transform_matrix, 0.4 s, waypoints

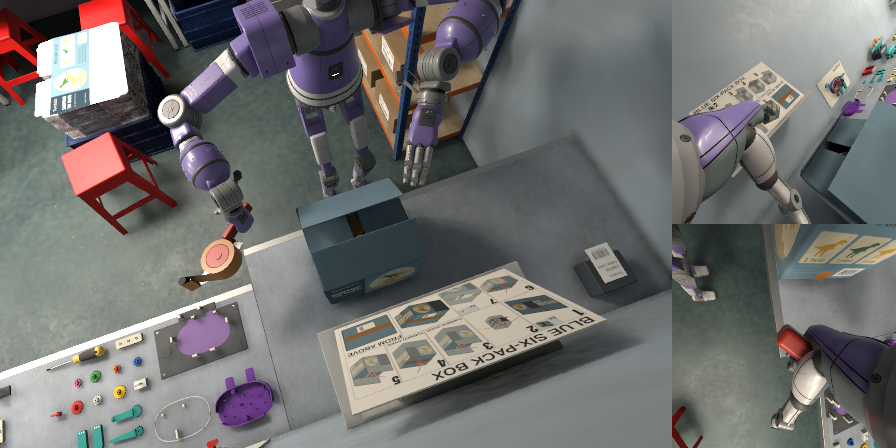R 324 -501 983, -45 -53 -72, 60 42 -68, 33, tips 3 -7 121, 20 41 65, 6 40 65, -9 30 67. L 528 3 1282, 31 -22 -93, -74 56 -37, 96, tips 15 36 106, 21 -130 107, 4 -130 108, -12 -131 104. Base. Camera 887 -286 2097, -34 7 -94, 40 91 -8
right matrix: -0.665 0.599 -0.446 0.324 0.735 0.417 -0.535 -0.501 -0.134 -0.684 -0.717 0.983; gripper: 0.033; thumb: 0.003 -0.007 0.121; index: 0.020 0.041 0.065; middle: 0.006 0.040 0.065; ring: -0.009 0.030 0.067
left matrix: -0.601 -0.739 0.305 0.528 -0.799 0.561 -0.215 0.003 -0.012 -0.373 -0.928 1.282; gripper: 0.096; thumb: 0.015 0.036 0.106; index: 0.021 -0.130 0.107; middle: 0.004 -0.130 0.108; ring: -0.012 -0.131 0.104
base: 0.000 0.000 0.000

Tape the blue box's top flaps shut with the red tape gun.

right matrix: -0.275 0.875 -0.399 0.369 0.960 0.224 -0.168 -0.495 -0.058 -0.430 -0.901 1.048; thumb: 0.005 -0.005 0.122; index: 0.022 0.044 0.063; middle: 0.004 0.042 0.062; ring: -0.009 0.029 0.066
left matrix: -0.603 -0.753 0.264 0.537 -0.797 0.578 -0.173 -0.023 -0.023 -0.315 -0.949 1.290; thumb: 0.015 0.037 0.106
